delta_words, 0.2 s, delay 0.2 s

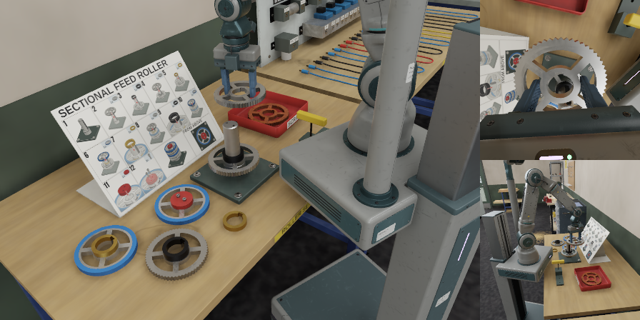R -34 472 952, 0 100 0, 94 0 -35, 61. Base. Camera 682, -4 59 80, 100 7 0

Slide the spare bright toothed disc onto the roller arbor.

R left 26 up 3 near 84 cw 18 close 10 B500500500
